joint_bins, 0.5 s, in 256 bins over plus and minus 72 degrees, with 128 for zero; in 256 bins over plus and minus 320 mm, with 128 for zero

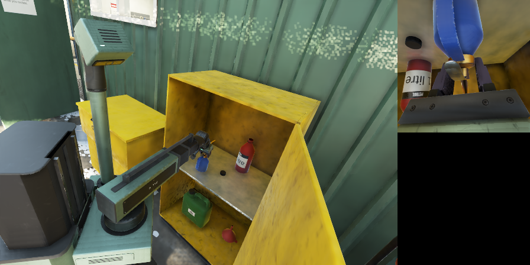R joints -48 69 69 0 -61 0, 472 464 122, 33 36 -87, -74 68 0, 39. Torso joints 486. Base. Camera 148 -483 809, 23 85 -48, 97 -18 14

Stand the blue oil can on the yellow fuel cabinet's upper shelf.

128 128 128 128 128 128 174 128 128 128 128
